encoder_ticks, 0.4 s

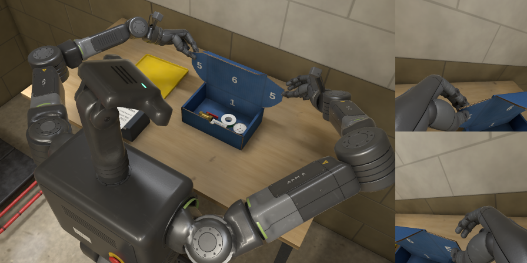R joints 122 36 -145 83 25 17 153, 621 -137 1061, 0 79 -62, 100 -1 0, 25, tips 15 27 124, 23 68 125, 6 67 125, -10 41 66, -21 39 60. L joints 83 53 -81 76 120 -38 23, 624 214 1045, 0 -79 -61, -100 0 0, 0, tips 15 -38 124, 24 -51 126, 7 -51 126, -10 -43 56, -22 -42 51. Torso joints 303. Base. Camera -247 -356 1870, 54 35 -77, 54 -84 0
3437,2453,403,2987,2329,2242,3793,25,15,27,124,23,68,125,6,67,125,-10,41,66,-21,39,60,2990,2652,1132,2911,3410,1616,2313,0,15,-38,124,24,-51,126,7,-51,126,-10,-43,56,-22,-42,51,303,0,0,2048

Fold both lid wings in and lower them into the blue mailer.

3401,2449,440,3006,2340,2192,3773,14,15,32,124,23,64,125,6,59,125,-10,41,66,-21,39,60,2991,2654,1131,2915,3409,1616,2316,0,18,-59,116,21,-42,122,5,-41,121,-10,-43,56,-22,-42,51,303,0,0,2048
